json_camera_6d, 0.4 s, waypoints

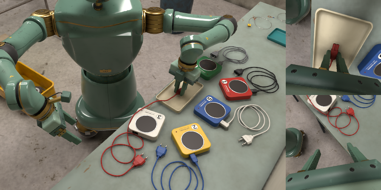R -219 114 841, 49 54 68, 36 59 -72, 80. L 149 -16 1080, -11 75 65, 77 48 -42, 18. Camera 798, 3 -68 -74
{"right": {"position": [-0.219, 0.114, 0.841], "rotation": [0.795, -0.600, -0.089, 0.362, 0.587, -0.724], "gripper": 0.080}, "left": {"position": [0.149, -0.016, 1.080], "rotation": [0.626, -0.455, 0.633, 0.772, 0.481, -0.417], "gripper": 0.018}}

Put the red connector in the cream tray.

{"right": {"position": [-0.219, 0.114, 0.841], "rotation": [0.795, -0.601, -0.089, 0.363, 0.587, -0.724], "gripper": 0.080}, "left": {"position": [0.150, -0.017, 1.080], "rotation": [0.626, -0.455, 0.633, 0.771, 0.480, -0.417], "gripper": 0.033}}
